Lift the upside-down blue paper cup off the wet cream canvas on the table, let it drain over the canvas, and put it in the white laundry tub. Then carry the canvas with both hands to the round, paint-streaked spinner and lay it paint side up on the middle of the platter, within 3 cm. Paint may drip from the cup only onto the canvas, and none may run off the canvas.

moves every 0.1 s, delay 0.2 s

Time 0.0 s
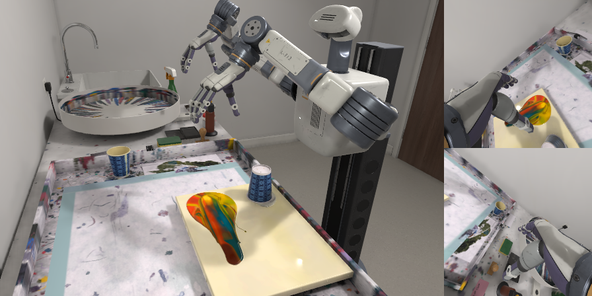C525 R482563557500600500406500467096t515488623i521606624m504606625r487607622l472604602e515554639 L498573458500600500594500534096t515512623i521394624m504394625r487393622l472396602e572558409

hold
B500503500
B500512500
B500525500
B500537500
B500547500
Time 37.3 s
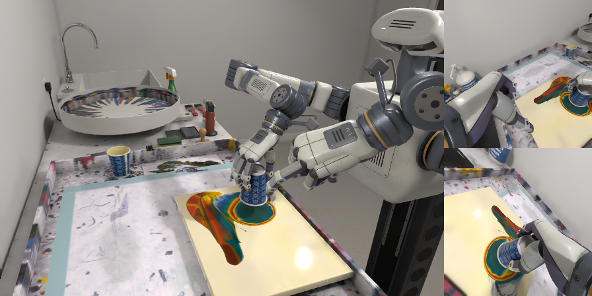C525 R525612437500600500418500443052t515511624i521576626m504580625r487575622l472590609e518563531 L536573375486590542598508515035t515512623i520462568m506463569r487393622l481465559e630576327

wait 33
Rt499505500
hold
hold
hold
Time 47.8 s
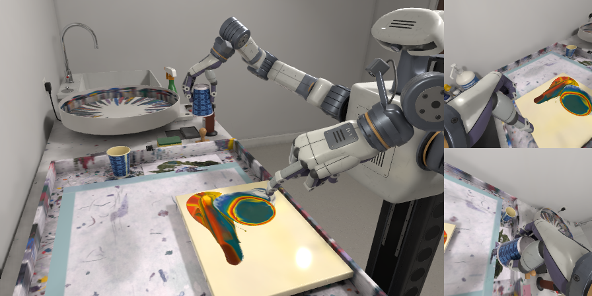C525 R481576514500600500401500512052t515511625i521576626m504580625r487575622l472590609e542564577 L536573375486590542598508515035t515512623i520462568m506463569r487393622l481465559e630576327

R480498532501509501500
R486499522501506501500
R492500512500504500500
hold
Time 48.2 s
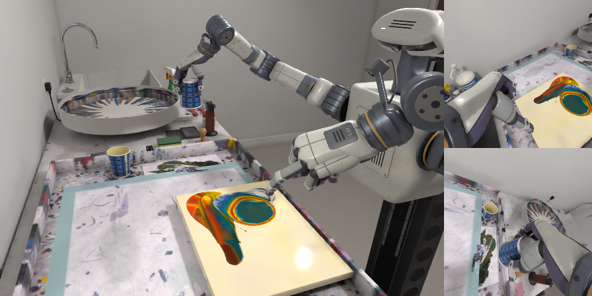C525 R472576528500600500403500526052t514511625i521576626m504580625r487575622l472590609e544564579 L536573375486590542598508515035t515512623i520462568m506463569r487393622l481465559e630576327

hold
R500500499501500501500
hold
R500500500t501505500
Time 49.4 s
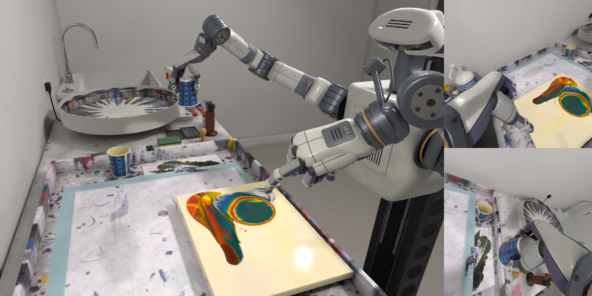C525 R470576531500600500404500526052t515511625i521576626m504580625r487575622l472590609e541564583 L536573379486590542598508516035t515512623i520462568m506463569r487393622l481465559e630576331

B500475506
R500500500 B500471507
B499467508
B499463509
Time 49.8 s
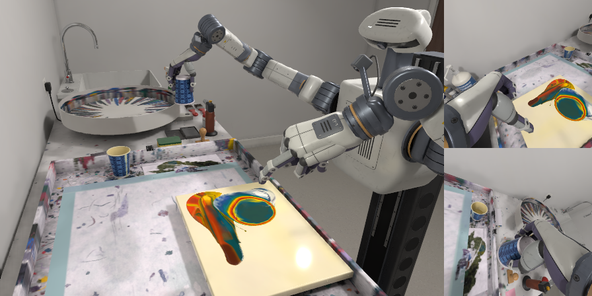C525 R464576540500600500403500524052t515511625i521576626m504580625r487575622l472590609e536564591 L533573388485590541598508518035t515512623i520462568m506463569r487393622l481465559e629576341

B499461509
B498458510
B498454511
B498451512
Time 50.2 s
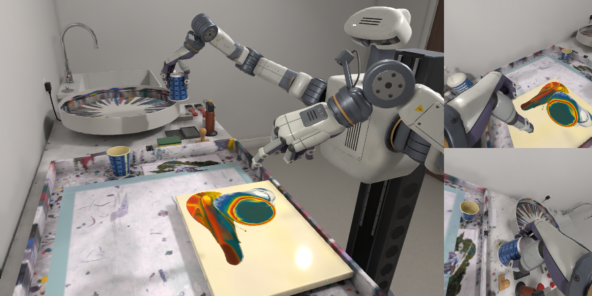C525 R458576550500600500402500522052t515511625i521576626m504580625r487575622l472590609e527564605 L531573400484590541598508521035t515512623i520462568m506463569r487393622l481465559e627576357

B497448512
B496445513
B495443514
B495441514
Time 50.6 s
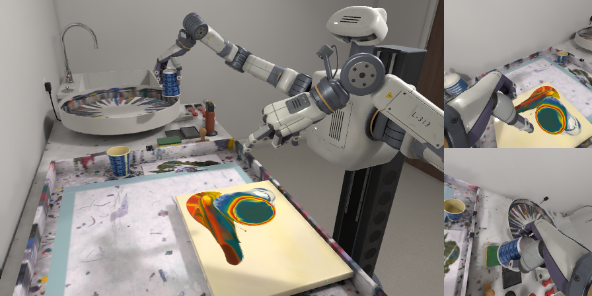C525 R449576565500600500402500518052t515511625i521576626m504580625r487575622l472590609e516564622 L527573418482590540597508524035t515512623i520462568m506463569r487393622l481465559e625576378

B494438514
B493435515
B492434516
B491433516
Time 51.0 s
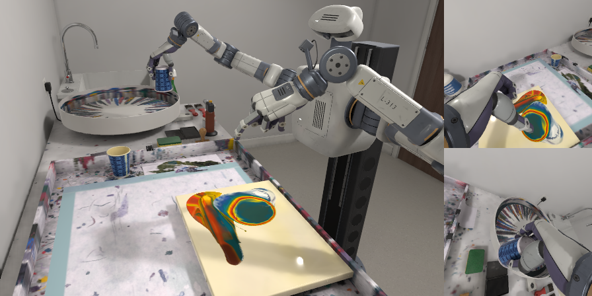C525 R438576583500600501401500514052t515511625i521576626m504580625r487575622l472590609e503564643 L523573439480590540596508528035t515512623i520462568m506463569r487393622l481465559e622576404

B490430516
B488429517
B487428517
B487427517
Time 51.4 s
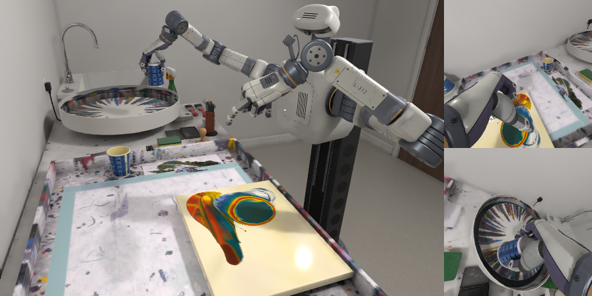C525 R427576603500600501400500509052t515511625i521576626m504580625r487575622l472590609e488564666 L518573464479590539594508533035t515512623i520462568m506463569r487393622l481465559e619576434

B486426518
B484425518
B483425518
B482426518
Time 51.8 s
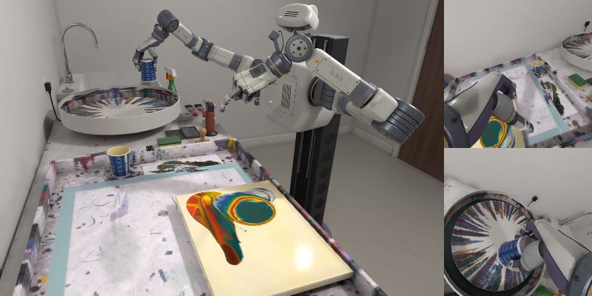C525 R413576627500600501400500503052t515511625i521576626m504580625r487575622l472590609e473564691 L513573494476590537592508539035t515512623i520462568m506463569r487393622l481465559e616576466

B481426518
B480426518
B479426518
B479428517
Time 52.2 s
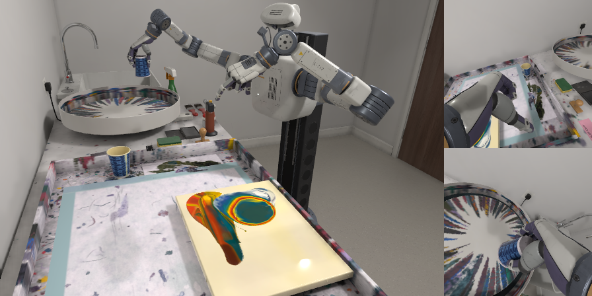C525 R403576646500600500400500498052t515511625i521576626m504580625r487575622l472590609e457564716 L509573518475590536590508543035t515512623i520462568m506463569r487393622l481465559e613576499

B478428517
B476429517
B476431517
B476432517
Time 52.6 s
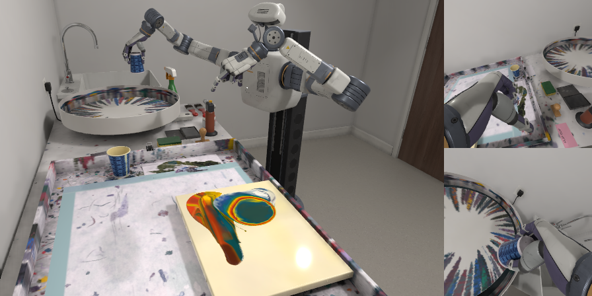C525 R392576668500600500400500493052t515511625i521576626m504580625r487575622l472590609e443564740 L504573546473590535588508548035t515512623i520462568m506463569r487393622l481465559e609576532

B476435516
B476437516
B476439516
B475441515
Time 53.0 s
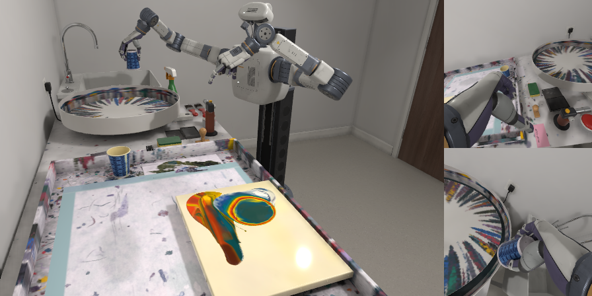C525 R382576689500600500401500488052t515511625i521576626m504580625r487575622l472590609e429564763 L500573572471590533585508552035t515512623i520462568m506463569r487393622l481465559e605576563

B475443514
B477446514
B477448514
B477451513
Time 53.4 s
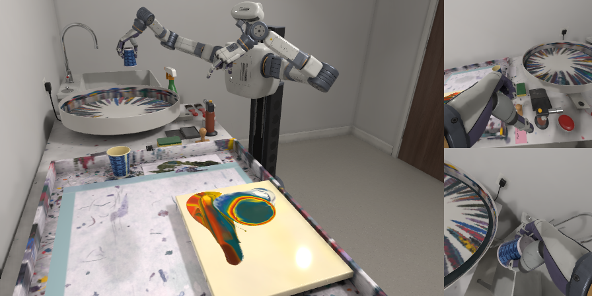C525 R373576707500600500401500484052t515511625i521576626m504580625r487575622l472590609e417564783 L497572595470590532583508556035t515512623i520462568m506463569r487393622l481465559e602576591

B478454512
B478457511
B479459511
B481462510
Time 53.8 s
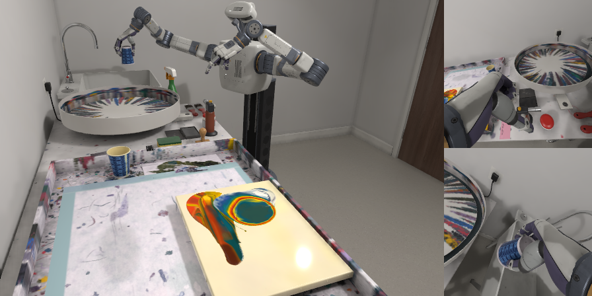C525 R367576721500600500402500480052t515511625i521576626m504580625r487575622l472590609e408564799 L494573614468590531581508559035t515512623i520462568m506463569r487393622l481465559e600576614

B482465509
B483468509
B484471508
B486475507
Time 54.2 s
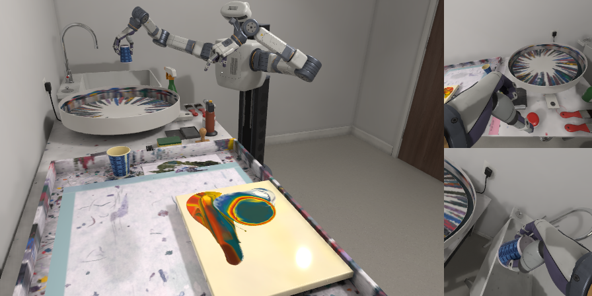C525 R361576733500600500403500477052t515511625i521576626m504580625r487575622l472590609e400564812 L492573630468590530579508561035t515512623i520462568m506463569r487393622l481465559e598576632

B488478506
B490481505
B491485504
B493488503
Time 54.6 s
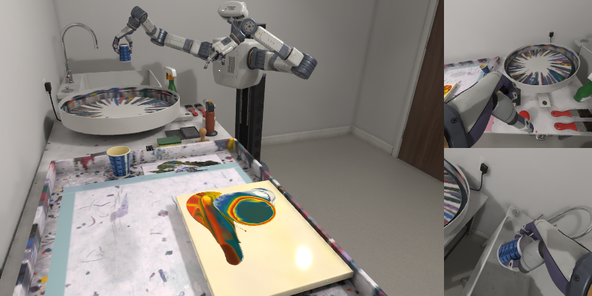C525 R358576740500600500403500475052t515511625i521576626m504580625r487575622l472590609e395564820 L491573640467590529578508562035t515512623i520462568m506463569r487393622l481465559e596576644

B495491503
B496495502
hold
hold
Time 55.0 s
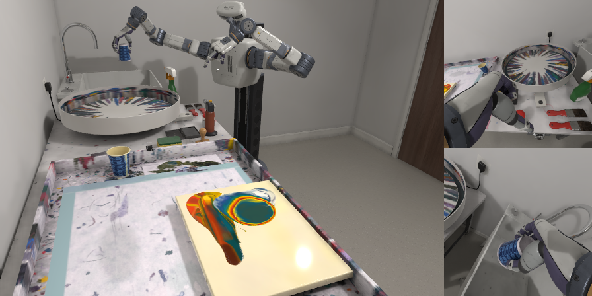C525 R357576743500600500403500474052t515511625i521576626m504580625r487575622l472590609e394564823 L490573644467590529577508563035t515512623i520462568m506463569r487393622l481465559e596576649

hold
hold
hold
R497503505500503500500
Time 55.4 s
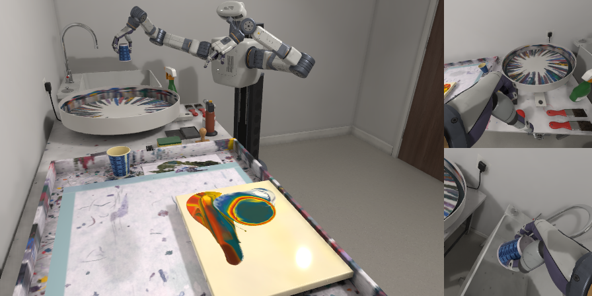C525 R357576743500600500403500475052t515511625i521576626m504580625r487575622l472590609e394564823 L490573643467590529577508563035t515512623i520462568m506463569r487393622l481465559e596576649

R492506509500507500500
R487511514500512500500
R484514518500514500500
R482516521500517500500
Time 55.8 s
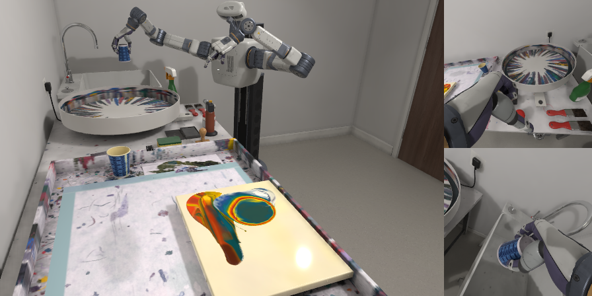C525 R354578746500600500401500483052t515511625i521576626m504580625r487575622l472590609e394565824 L491573644467590529577508563035t515512623i520462568m506463569r487393622l481465559e596576649

R480517523500518500500
R479518524500519500500
R479518525500519500500
R480518525500520500500
